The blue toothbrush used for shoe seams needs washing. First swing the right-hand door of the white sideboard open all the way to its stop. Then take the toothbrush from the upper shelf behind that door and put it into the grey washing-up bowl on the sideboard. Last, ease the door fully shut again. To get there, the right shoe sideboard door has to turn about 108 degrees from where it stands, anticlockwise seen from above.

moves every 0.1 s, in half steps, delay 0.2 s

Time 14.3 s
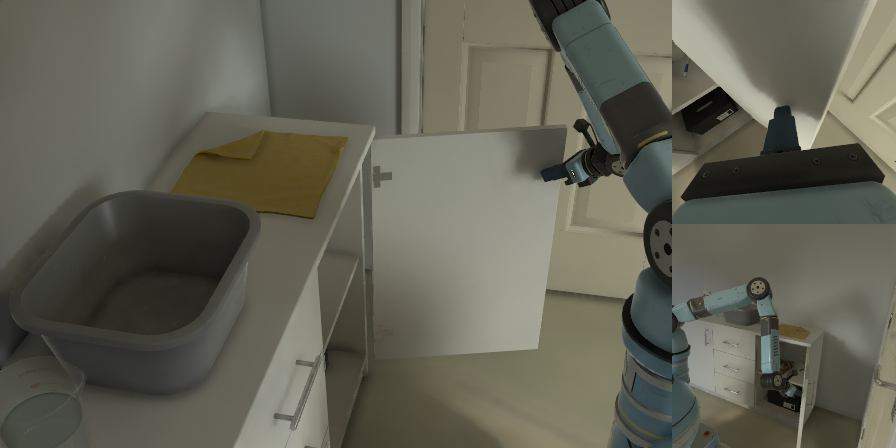C536 R616768666442558557570500571000e601640600

hold
R493498487501504501510
R483498469501508501509
R468498447500512500500
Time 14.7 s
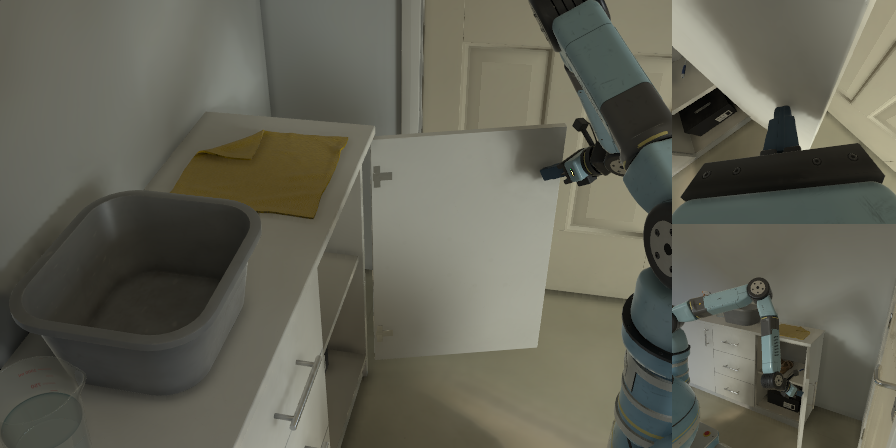C536 R616768666443558558571500570000e601640600

R455500434500516500509e450480477
R437506430500514500500e437486475
R423512433500510500510e436494474
R413516446e436502477
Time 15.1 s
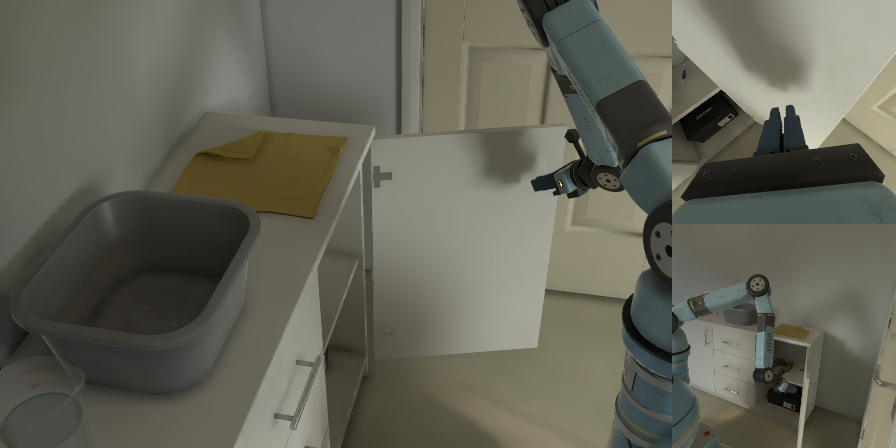C536 R608768654448557564578500563013e594636597

R403518462500500503500e436510477
R398522476501494501500
R394524486501490501504
R394524492501488501500
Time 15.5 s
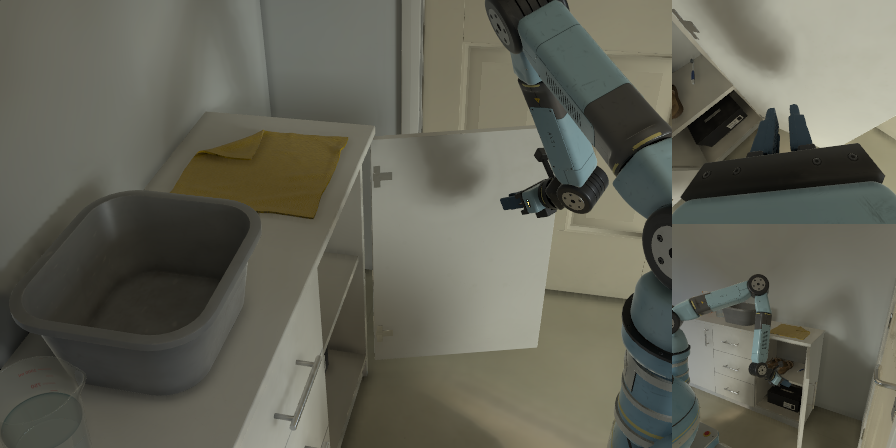C536 R588773644449556565579500561018e580636591

R395524493501488501500
R395524493501486501500
R395524493501486501504
R395524493500488503500
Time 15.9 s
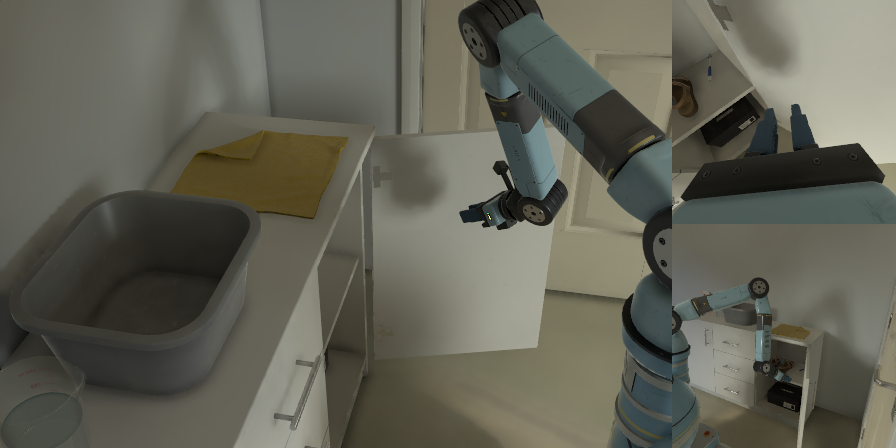C536 R565779642443555561573500568022e569640587

R395524493501488501503e452528478
R395524493501488501500e452530475
R395524493501488501500
R397524492501488501500
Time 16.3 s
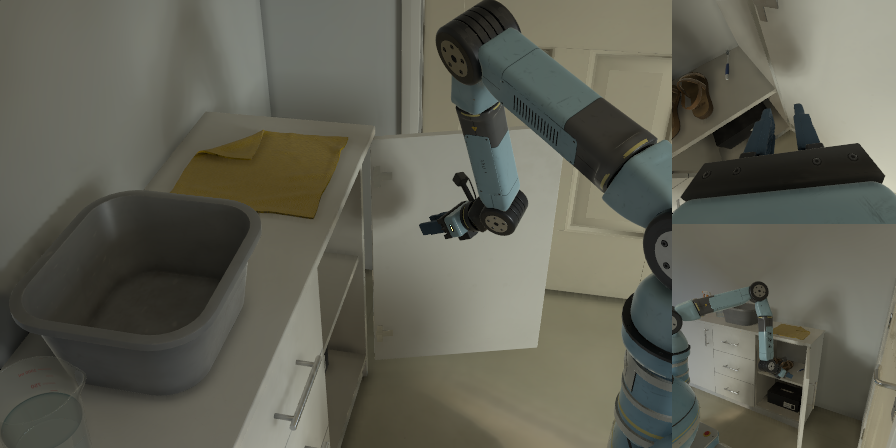C536 R542785641437554556566500575029e559646583

R394524492501486501504
R395522493501486501500
R397524492501488501500
R397524492501488501500
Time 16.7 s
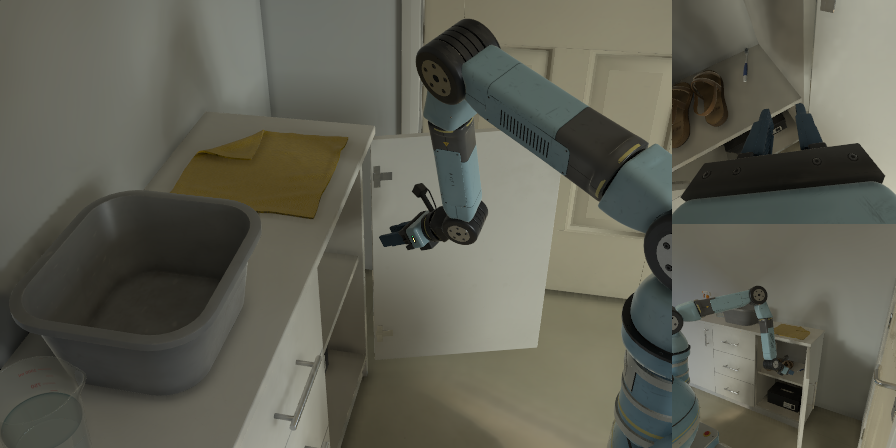C536 R519790639431553550559500581033e550652578

R398524493501488501504e467540479
R405520494501488501500e470538479
R415518493500490500500
R438512495500494500500
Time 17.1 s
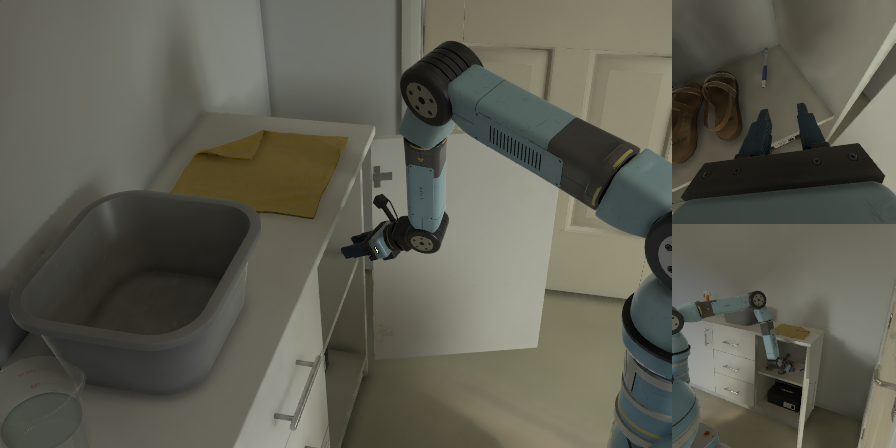C536 R496796638427552544551500586037e543660574

R459508496501496501500
R482502499
R496498499499498501500
hold
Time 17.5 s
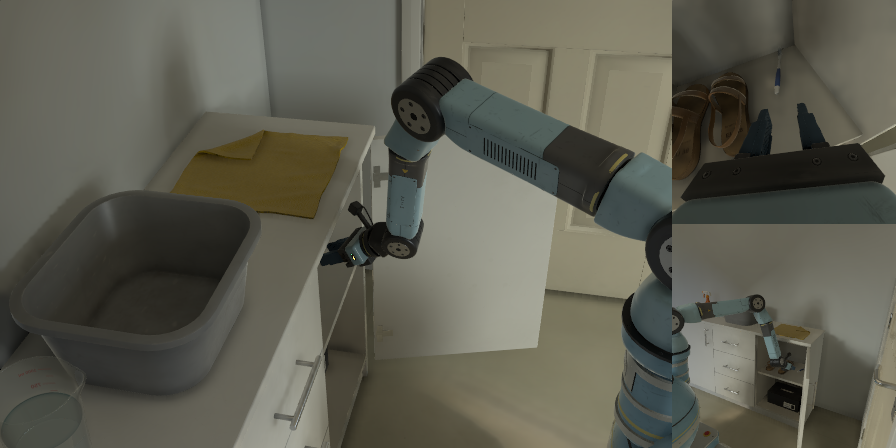C536 R484800637424551541547500588037e539666571

R503496500500500500500
hold
hold
hold
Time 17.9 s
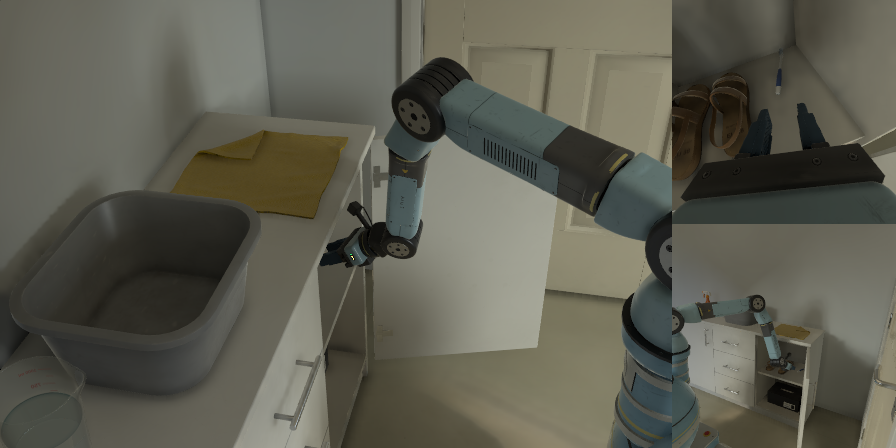C536 R484800637424551540547500588037e539667572

hold
hold
R503494500
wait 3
R499498499
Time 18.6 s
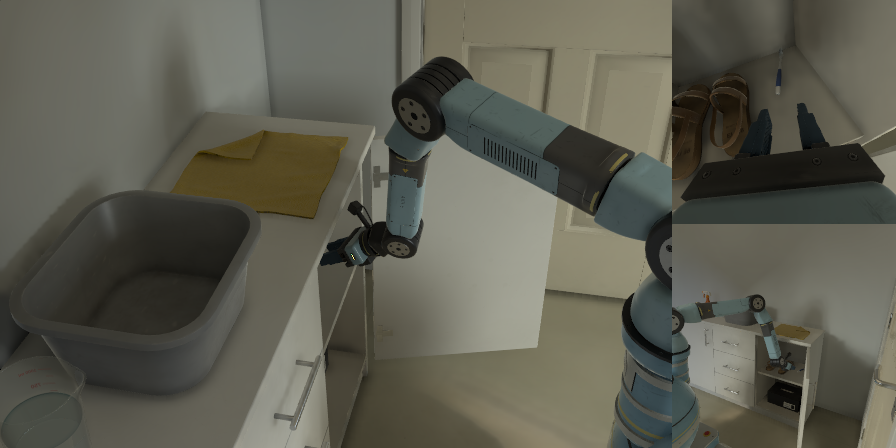C536 R484799637424551540547500588037e539666572

R494504497
R486514495e510514513
R476526493500498497500e523520525
R467532493e530528532
R457534492499498499500e536536538
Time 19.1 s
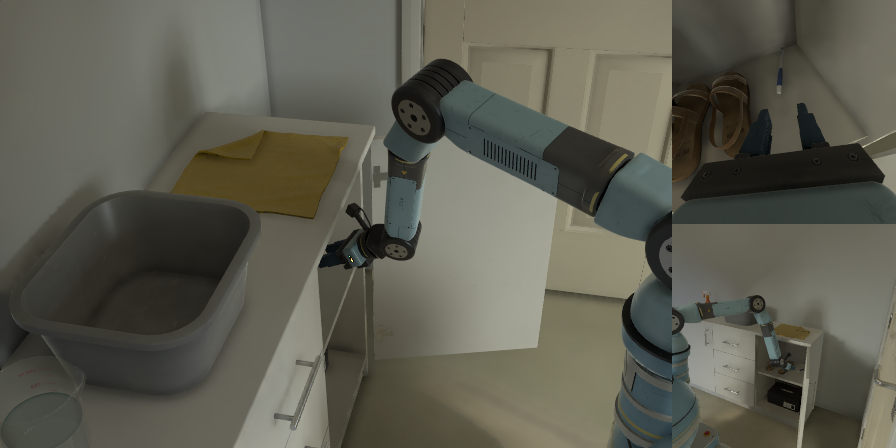C536 R482801636424552540547500588037e540668573

R452528495499498499500e543540542
R449520504e549542545
R449510512e553542543
R452500520e554542542
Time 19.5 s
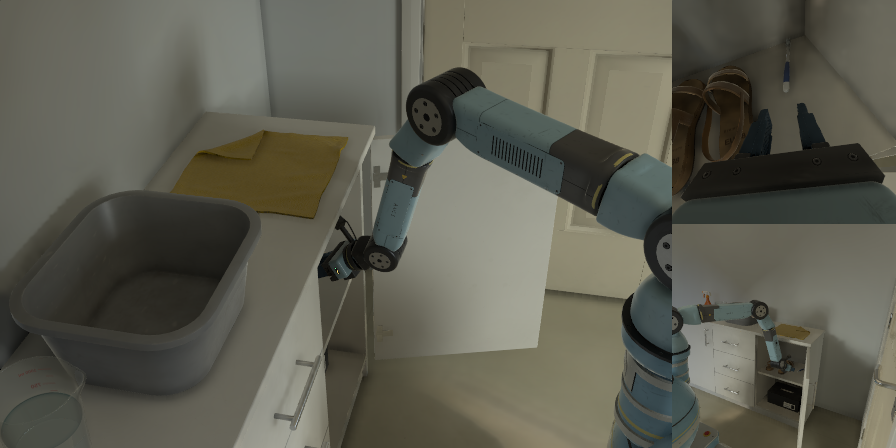C536 R473809635425553539545500589037e547675580

R459490527500500503500e553540537
R468482533e550536532
R478480534500502503500e544530526
R483480531e536524521
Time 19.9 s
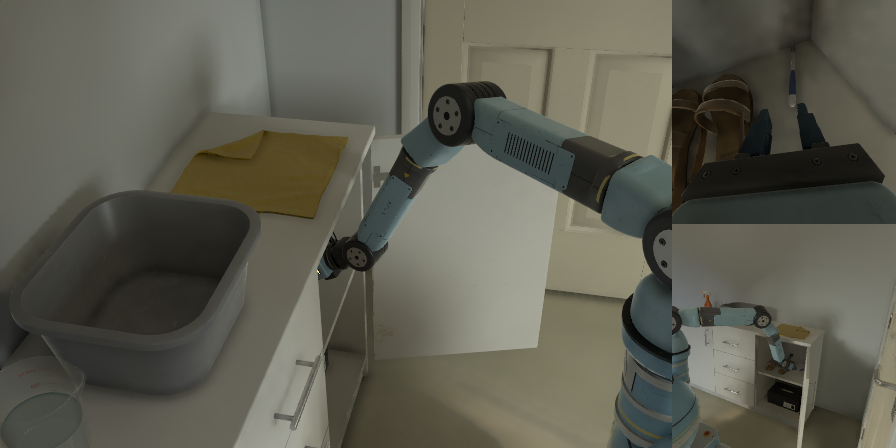C536 R463810639425553539546500589037e558684589

R492486523e526518514
R497490511501500501500e513510507
hold
R500496500
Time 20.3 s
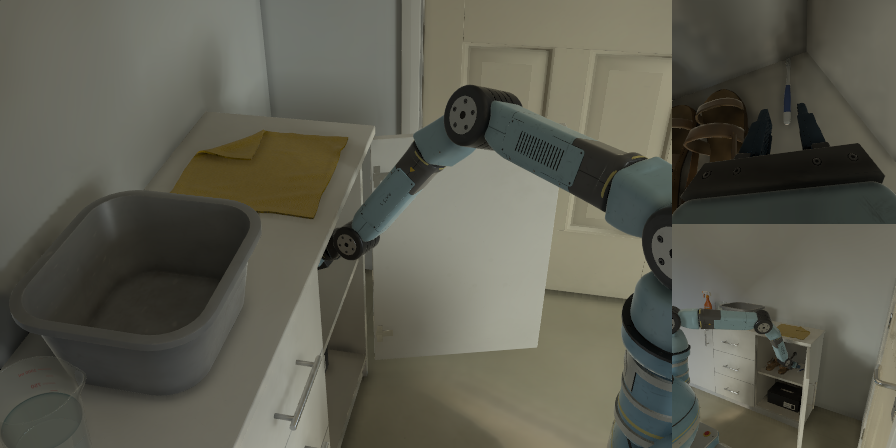C536 R459807645425552540547500588037e566689593

hold
hold
R490504504
R478512512500500500497
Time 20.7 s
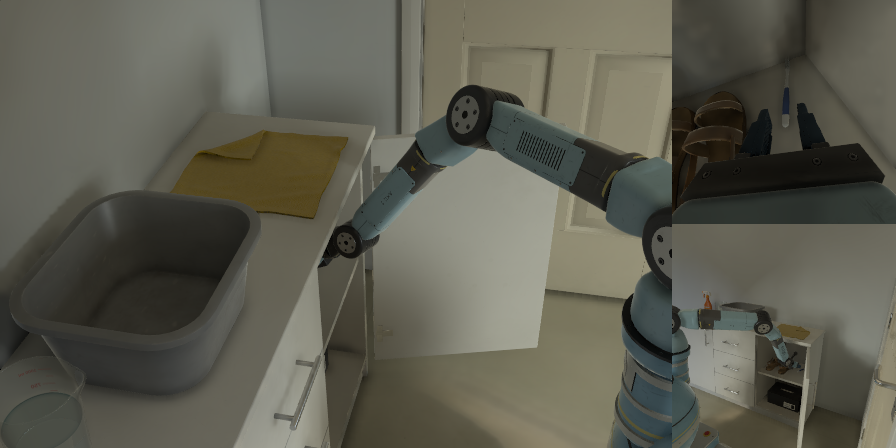C536 R459807646424552540547500589037e566689594

R463522517
R455526523
R455530526
R461528523501500501495
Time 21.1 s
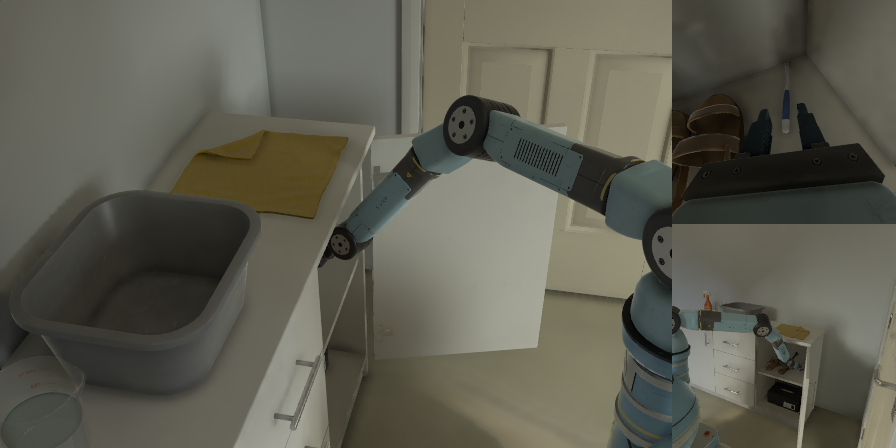C536 R454810648424552540546500589034e564695592

R471526516
R480524512
R489520509
R493518504
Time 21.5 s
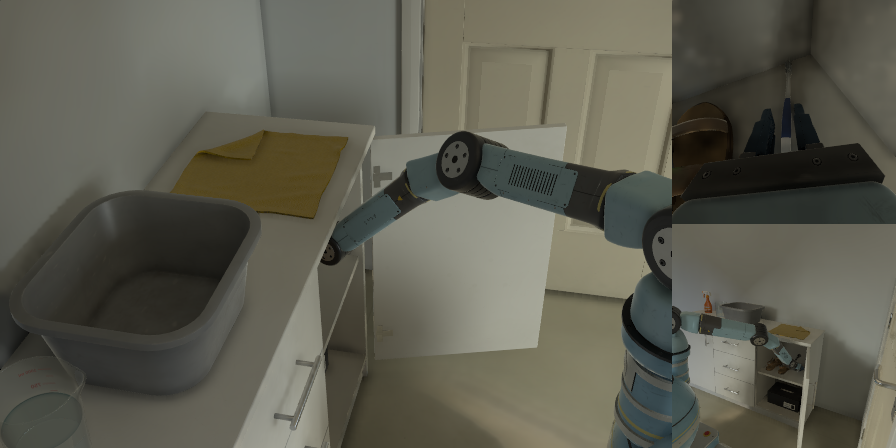C536 R445817653424552540546500589029e561712587

R497508503
hold
hold
R501500501500500500470
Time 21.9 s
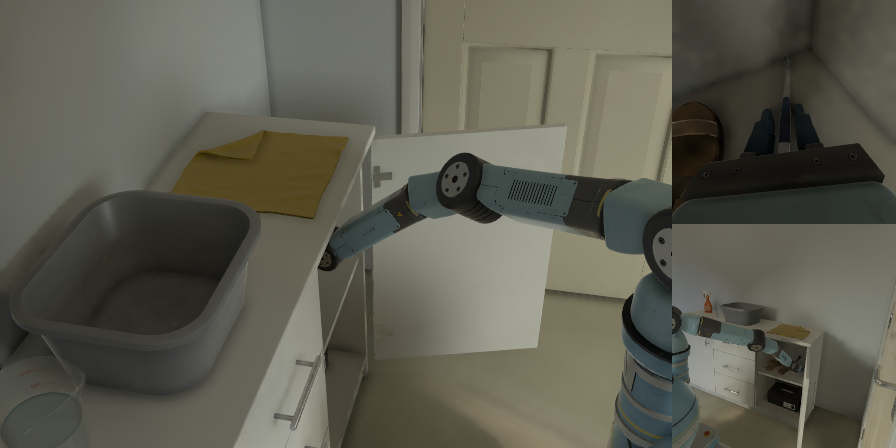C536 R444821654424551540546500589029e561721583

hold
hold
hold
hold
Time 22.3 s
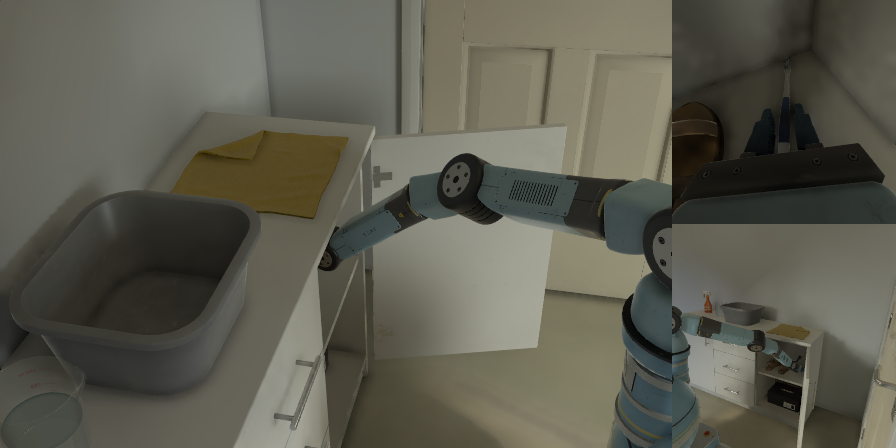C536 R444821654424551540546500589029e562722584

hold
hold
hold
R504480496
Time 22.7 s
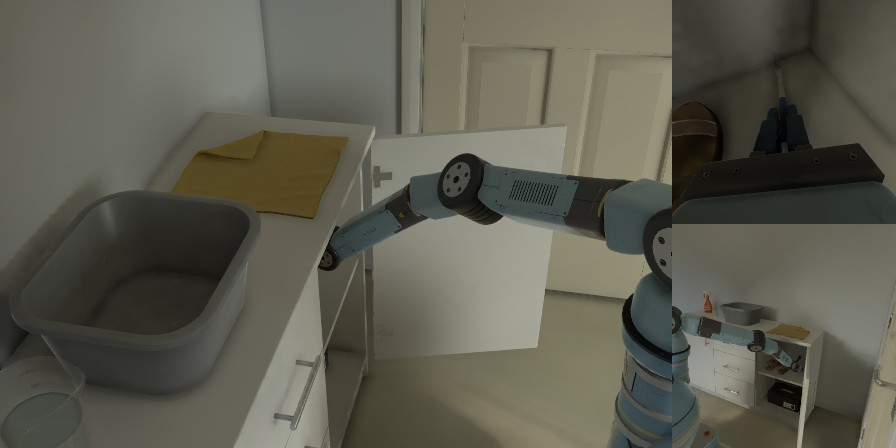C536 R444821655424551540546500589014e562722584

R515460493
R539448488
R565454482e532394545
R585460476499498499500
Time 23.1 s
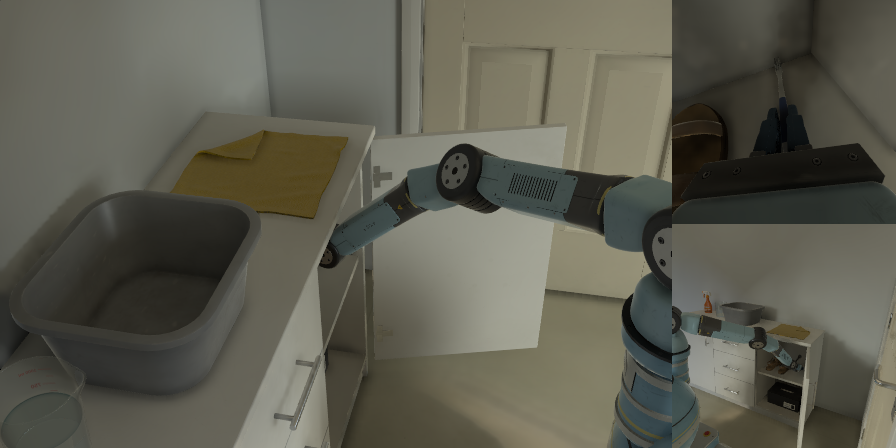C536 R445817654424551540546500589014e561714586

R597468469499496499500
R603472466500494497500
R607476465500490494500e570430537
R608480463499488496500e577440536
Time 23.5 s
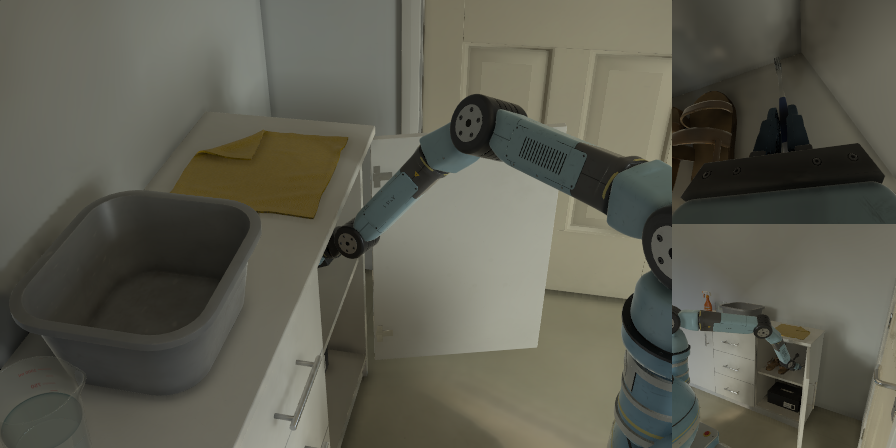C536 R462809649424551539546500589014e570692596

R610482462499490496500e578448531
R608484460500490494500
R610482462500488497500
R610482459500488497500
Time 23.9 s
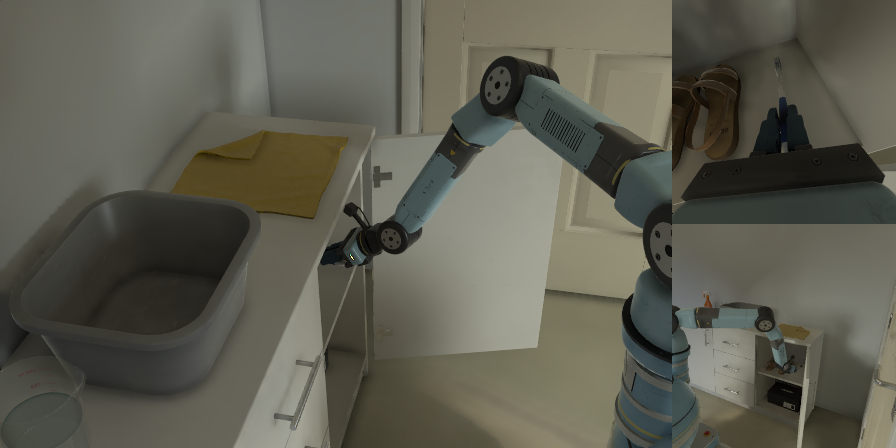C536 R485805641423554534540498592014e585678603

R610482459500488497500e579460516
R608482460500488494500e582462513
R610478462500488494500
R606470460499486496500
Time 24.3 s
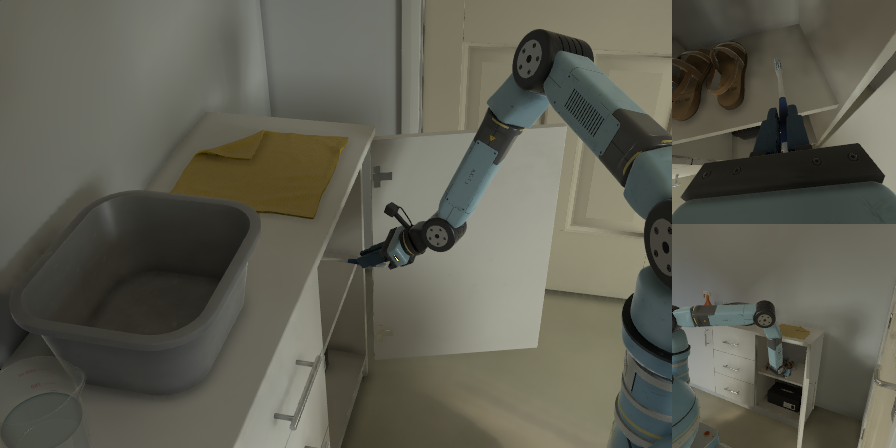C536 R509802633423556529533496594014e600668606

R600458460499484496500
R591442461500484494500e572430492
R577426461501484493500e566416484
R559410465501482493500
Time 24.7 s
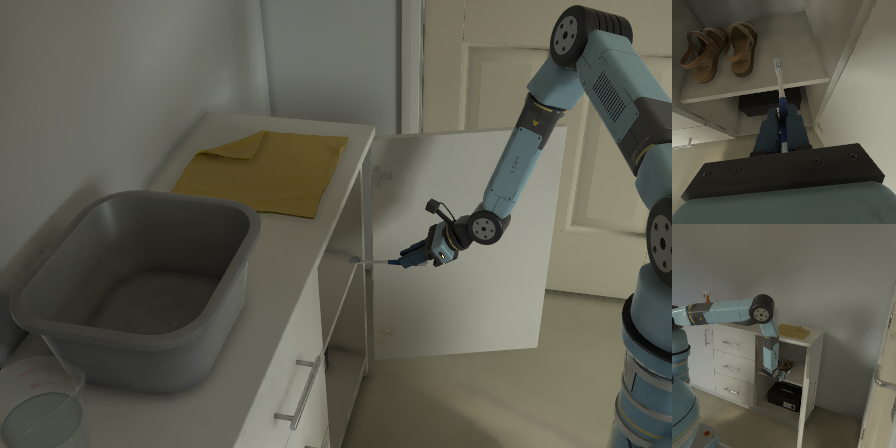C536 R532796625422559522524495597014e616657607

R539398471500480494500
R521388476498482493500
R508384480500482492500e526392450
R497382483501482493500
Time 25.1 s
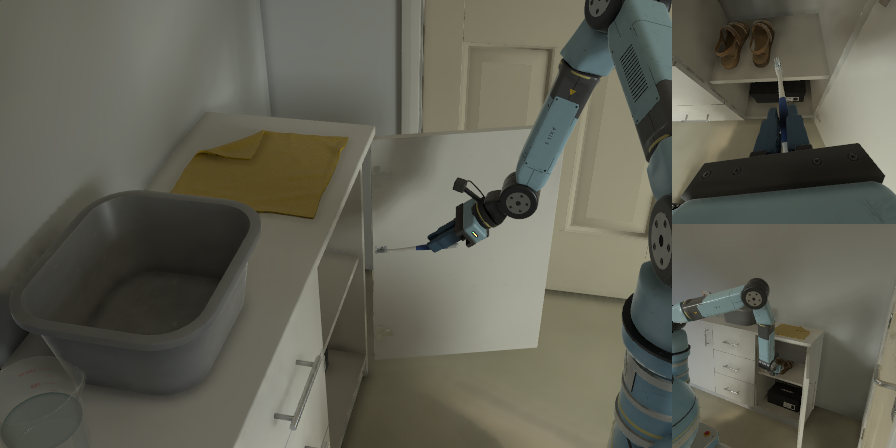C536 R546778618423563513511493599014e628636602

R491382486500484494500
R487382485500484494500
R488382486500484494500
R488382486500484494500
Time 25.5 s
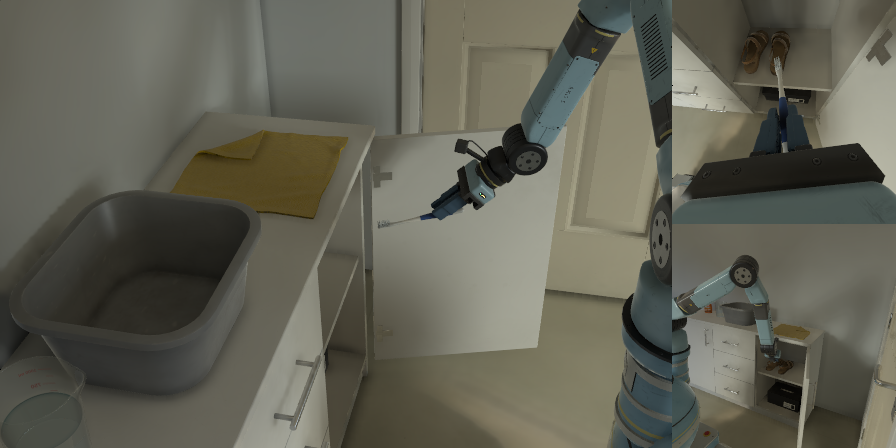C536 R546753614426567504499493600014e631613590

R488384486500484494500
R486384486500484494500
R484386485501484493500
R481386479501484493500
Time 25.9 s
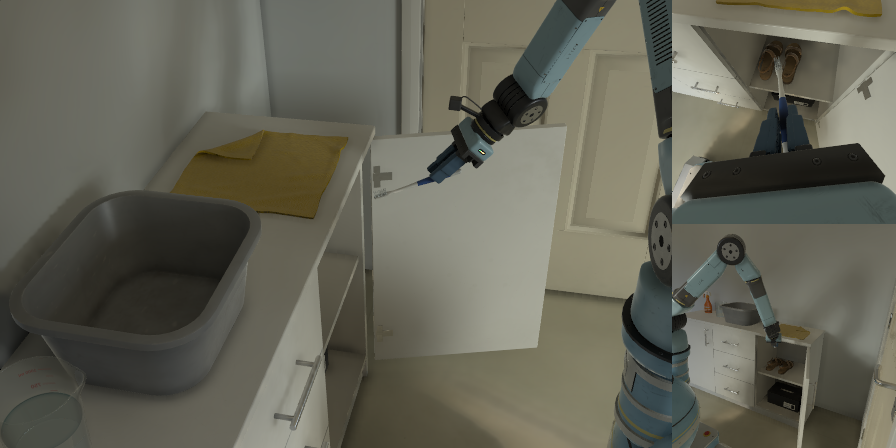C536 R543728611429570496487493599014e624591572

R474388475500484494500
R467392468500482494500
R460398464501482493500
R451406455500484492500
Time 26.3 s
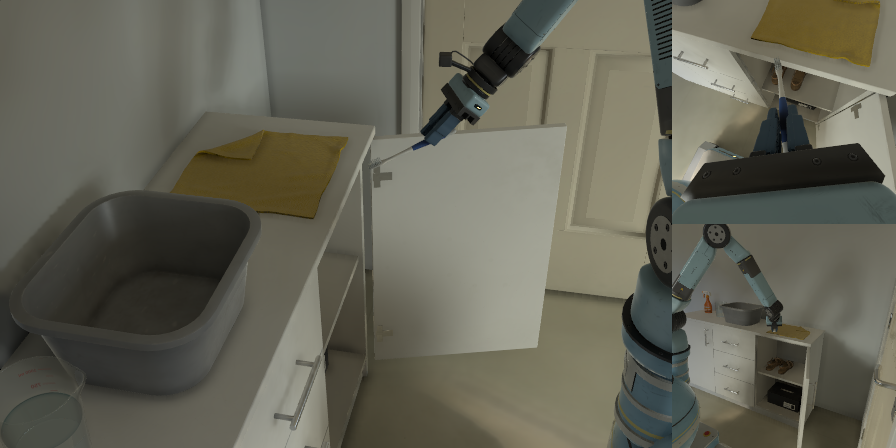C536 R539704607434574489476493597014e617577552

R444414448498484493500
R436426443500484494500
R428436439501486496500e487486459
R423448433501486496500
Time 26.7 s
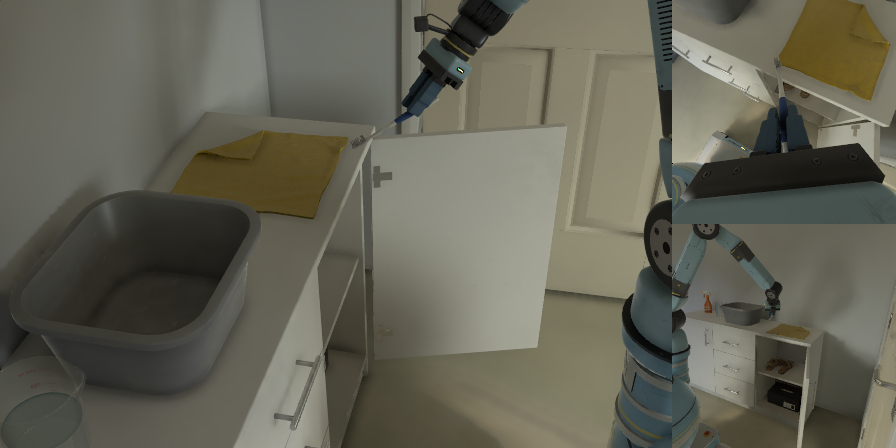C536 R529684597440578481463495593014e612569536

R420458430500488494500
R416472426499488496500
R414480425500490497500
R414490425500490497500
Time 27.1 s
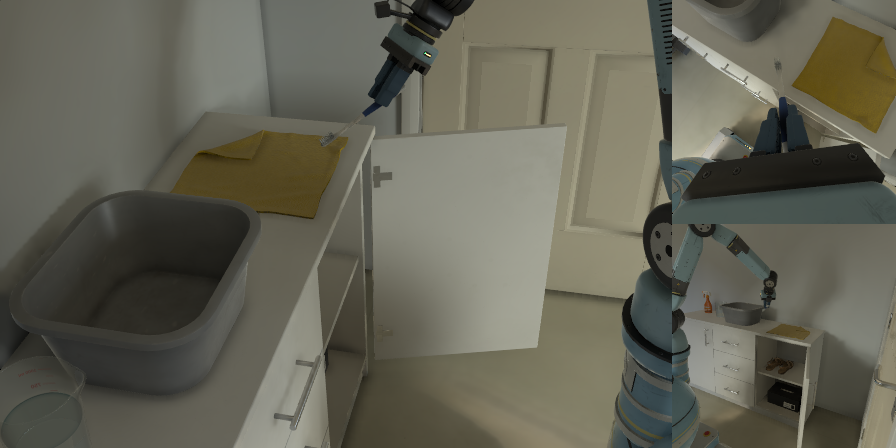C536 R512673583446580476454496589014e608566528

R414494425500492497500
R413498426500492497500
R413498423501492499500
R413500426501492499500e453516505
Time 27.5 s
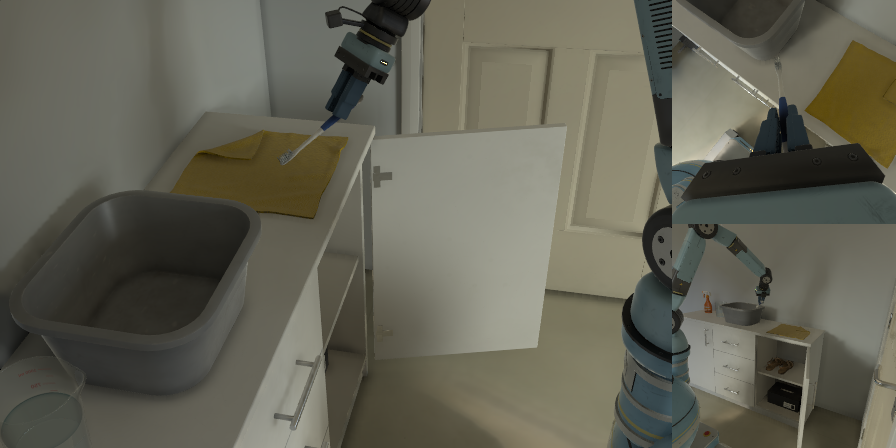C536 R493670567450582472447497585014e600567526

R414500425500492497500e451518505
R413502426500492497500e445520502
R413500423500492497500e441522498
R414500425500492497500
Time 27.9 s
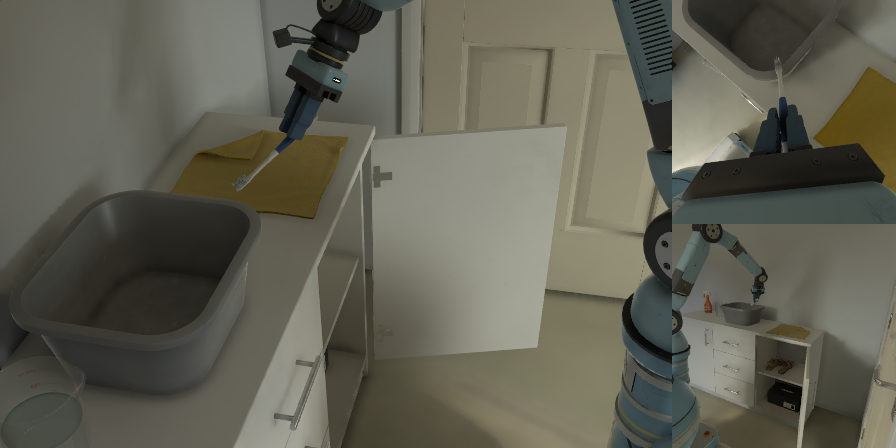C536 R474671551454583469442498581014e590570526

R416502426501492499500
R416506429501494499500
R418510432500496500500
R426516436500498500500
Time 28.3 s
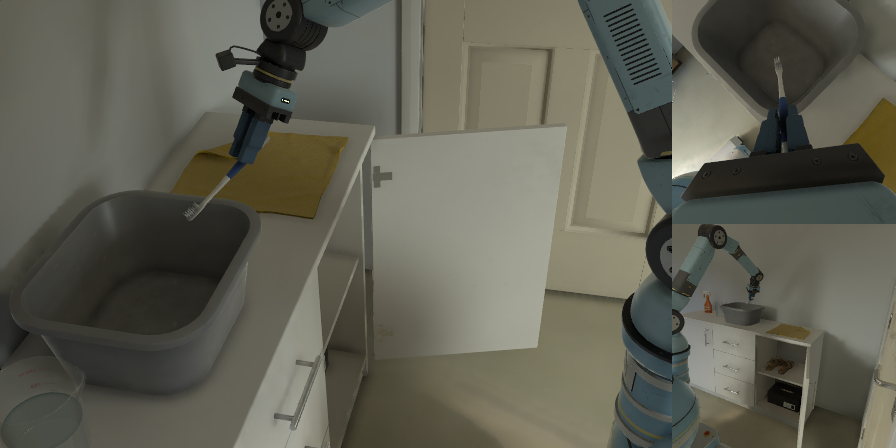C536 R455672534458584466437500577014e576576525

R434520441
R450518454500500500500
R467514471
R486504486
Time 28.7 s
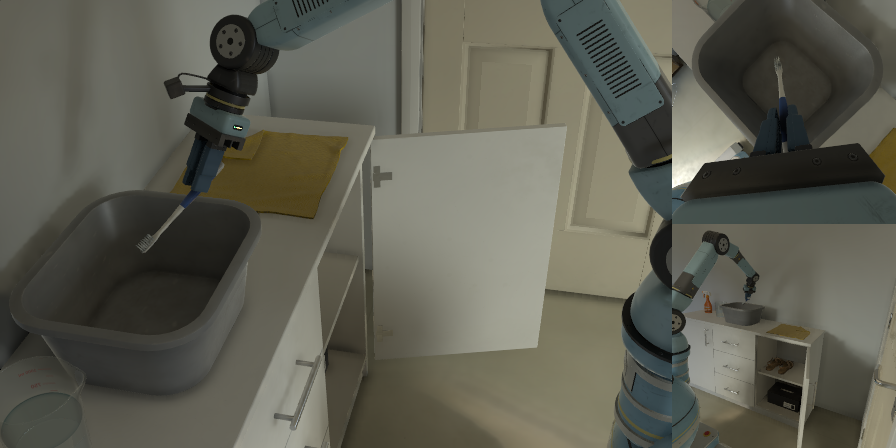C536 R438676520460585466435500576014e563582522

hold
hold
hold
R494510494
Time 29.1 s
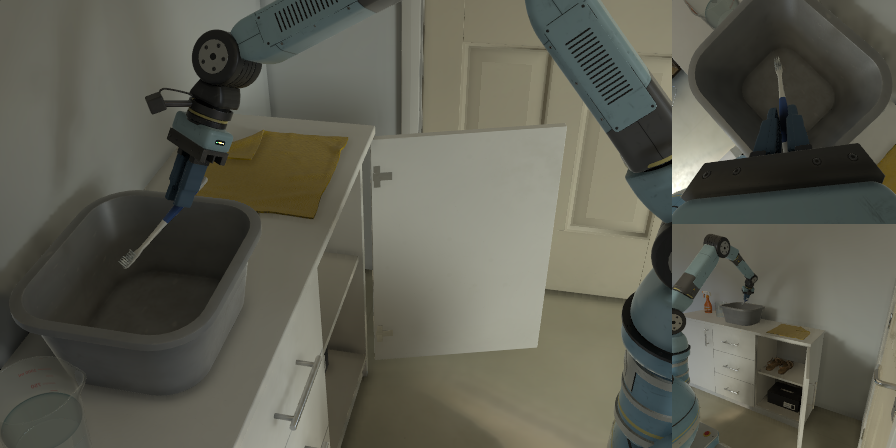C536 R434678516460585466435500576014e559585521

R486524486
R477542478
R470554474e462534508
R464566468
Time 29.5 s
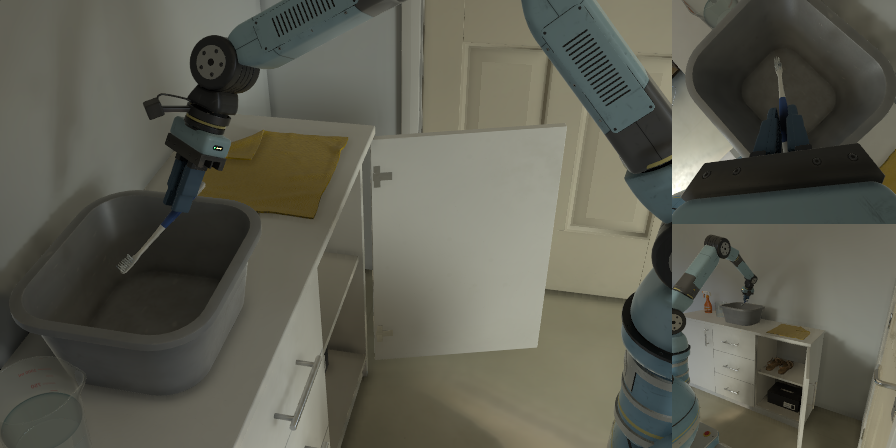C536 R432681515460585466435500576014e557586521

R463570467
R463570467
R464568471
R471558475
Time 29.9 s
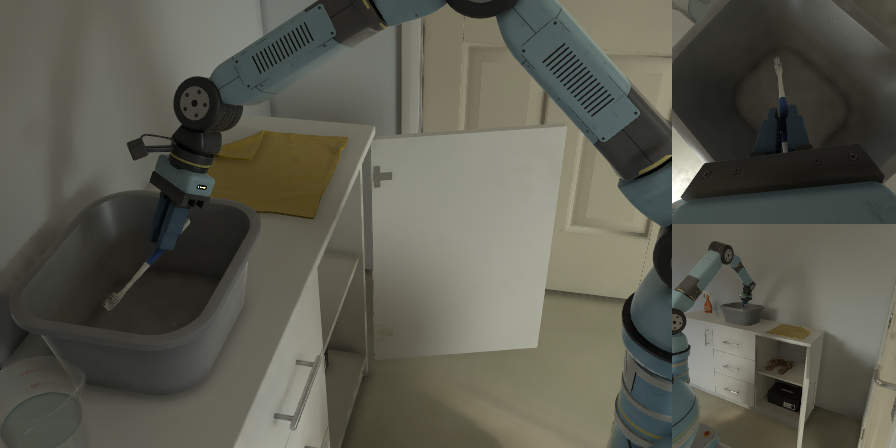C536 R425695508460585466435500576014e547594521

R480550480
R487540487
R491536492
R501532499
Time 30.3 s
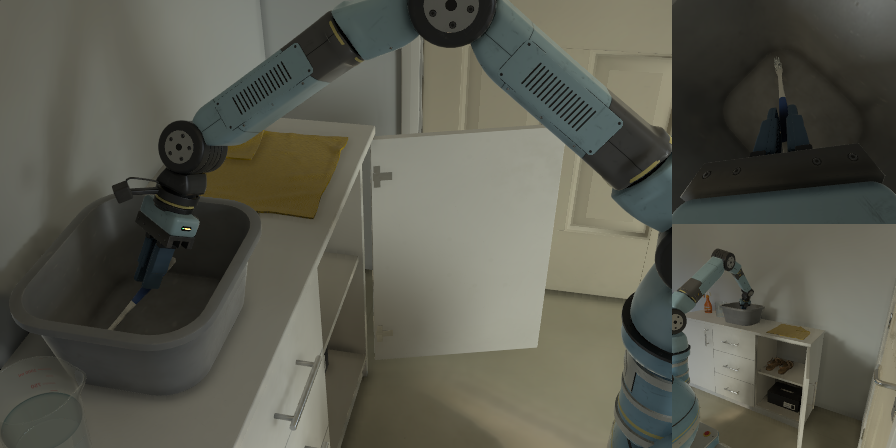C536 R418709503460585466435500576014e538603520

R510532504
R513532510
R511534508
R509536506
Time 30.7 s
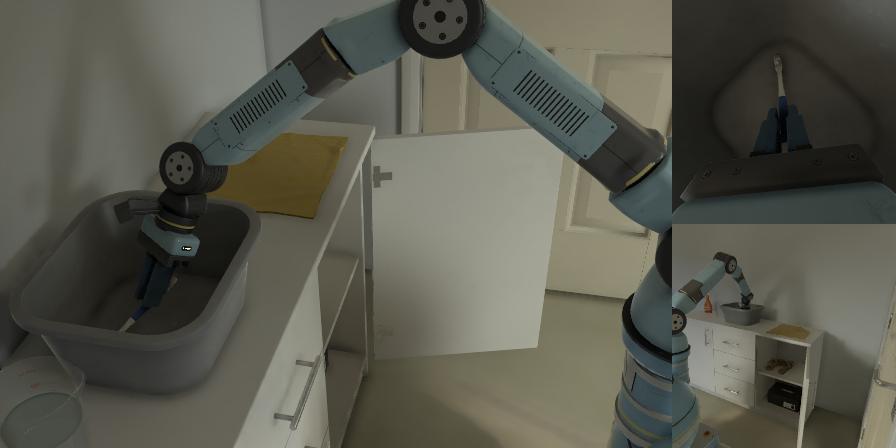C536 R418717502459585465435500576014e535607521

R507536504
R504532501
R501524501501500499515
R501514501
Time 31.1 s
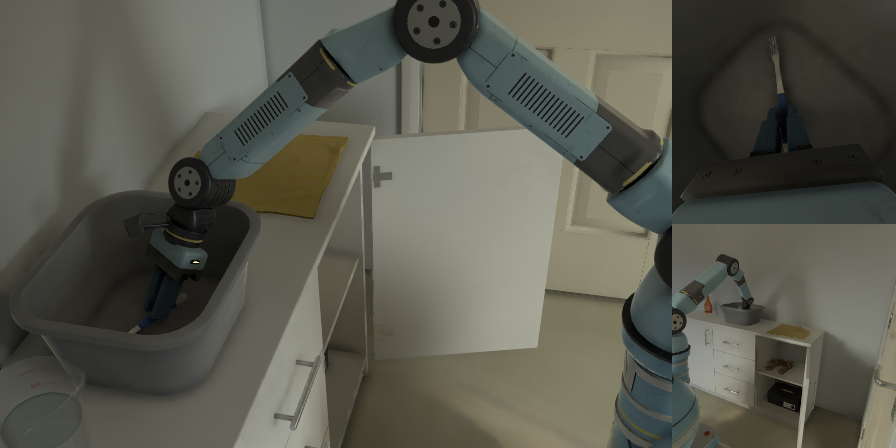C536 R420725504459585465435500576014e534610524

hold
hold
R501496499
hold
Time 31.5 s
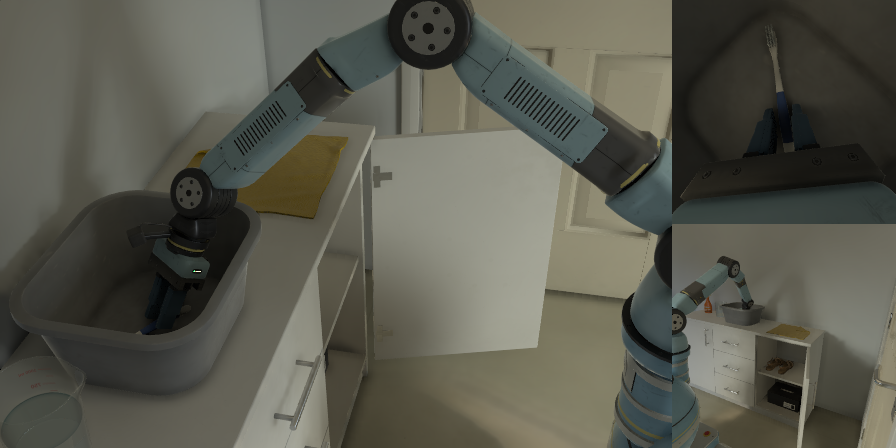C536 R420729504460585466435500576029e532612525

hold
hold
R506478503
R510456507e520476508
R517434514e533464507
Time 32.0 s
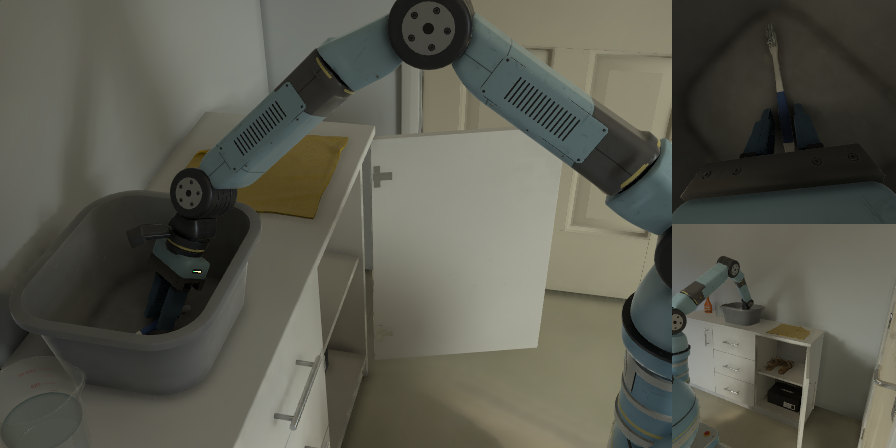C536 R420729504460585466435500576029e532612524

R521420518500500500497
R529408522501500499500
R533402526503502497495
R536398529501502496500
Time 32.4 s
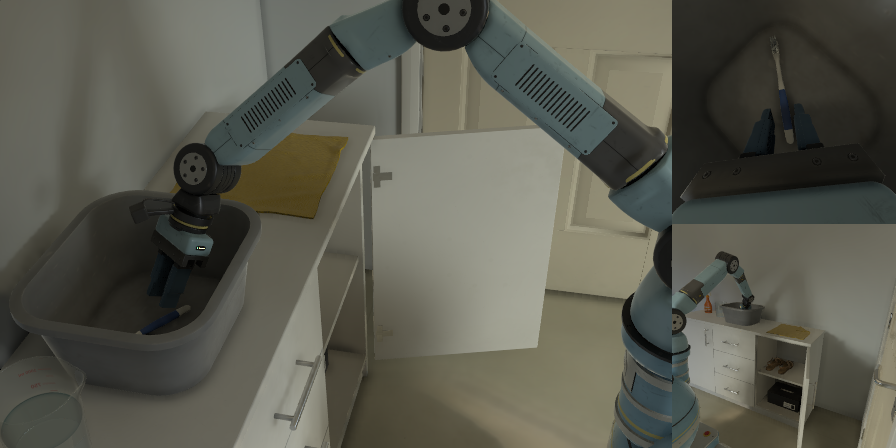C536 R423717507460585466435500576029e539605525

R539398532501502496497
R546406542501502496500
R553414549504502496500
R563434561504502496500
